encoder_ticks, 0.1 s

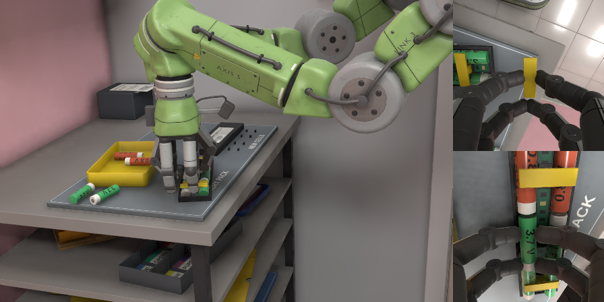R joints -25 -5 52 52 57 -135 -117, 443 1 22, -16 6 -99, -96 -24 14, 11, tips 19 -14 130, 18 13 130, -18 13 130, -18 -14 131. L joints -10 -27 55 84 120 147 53, 409 142 62, 0 0 -100, -23 97 0, 6, tips 19 12 145, 18 -10 145, -18 -5 145, -18 3 145. Torso joints 786. Base. Camera 117 1002 425, 23 -92 -32, -97 -23 -5
1767,1991,2640,2644,2698,517,716,11,19,-14,130,18,13,130,-18,13,130,-18,-14,131,1937,1741,2677,3005,3419,3722,2656,6,19,12,145,18,-10,145,-18,-5,145,-18,3,145,786,0,0,2048

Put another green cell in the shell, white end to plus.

1754,1997,2637,2640,2676,514,727,0,18,-7,126,18,3,124,-18,1,124,-18,-1,123,1937,1741,2677,3005,3419,3722,2656,0,19,-25,121,17,41,98,-18,43,99,-18,-45,98,786,0,0,2048
